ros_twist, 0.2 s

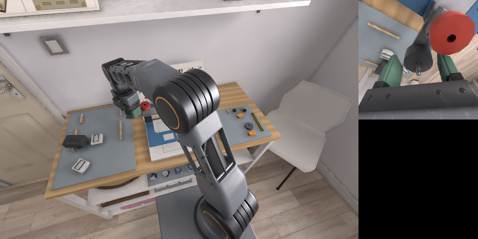R 503 233 264, -1 0 -100, -77 -64 0, 66. Base. Head -15 50. Camera 15 147 737, 62 -17 -77, -26 -97 0

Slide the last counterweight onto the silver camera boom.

twist: {linear: {x: -0.009, y: -0.013, z: 0.078}, angular: {x: 0.00, y: 0.00, z: 0.00}}
gripper: {position: 0.066}
cmd_vel: {linear: {x: 0.000, y: 0.000}, angular: {z: 0.00}}
head: {pan: 0.00, tilt: 0.00}
